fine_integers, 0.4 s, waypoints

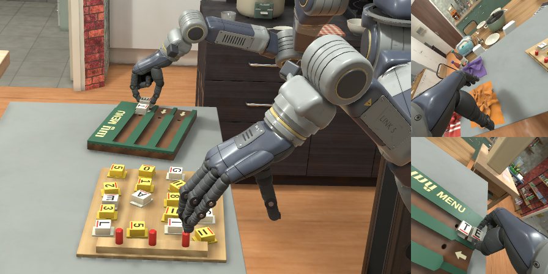R 480 -389 45, 1 -1 -100, 95 -32 1, 12, tips 15 28 124, 15 66 125, 7 45 63, -11 42 56, -22 42 51. L 428 549 249, 0 0 -100, -100 0 0, 96, tips 15 12 123, 21 -106 124, 4 -106 125, -13 -107 122, -28 -104 102. Base. Camera 596 1319 716, -15 -90 -41, -99 14 5
47953,-38906,4497,25477,18191,92,1242,1537,2783,12408,1522,6558,12502,679,4493,6302,-1056,4246,5609,-2218,4202,5104,42827,54857,24876,22207,-22197,-20,9600,1507,1199,12309,2109,-10566,12423,400,-10620,12530,-1253,-10690,12154,-2814,-10437,10222,0,0,0

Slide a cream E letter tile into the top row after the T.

47885,-38358,3965,25484,18180,86,0,1636,4011,12011,1724,5388,12128,680,4502,6304,-1074,4264,5572,-2180,4206,5118,42821,54866,24872,22204,-22194,-13,9600,1507,1199,12309,2109,-10566,12423,399,-10620,12530,-1253,-10690,12154,-2814,-10437,10222,-12,-11,2
